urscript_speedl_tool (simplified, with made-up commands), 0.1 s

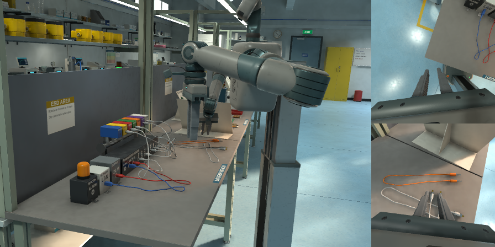R 147 507 2140, -5 82 57, 100 0 8, 28. L 31 255 1037, 0 100 0, -22 0 97, 27. Base. Camera 1405, 1 21 98, 100 -4 0

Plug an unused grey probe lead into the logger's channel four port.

right: speedl(in_tool([-0.016, -0.005, 0.040, 0.00, 0.00, 0.00]), a=5)
right: rq_move(200)
left: speedl(in_tool([0.000, 0.000, 0.000, 0.00, 0.00, 0.00]), a=5)
left: rq_move(202)
set_base([0.000, 0.000, 0.00])
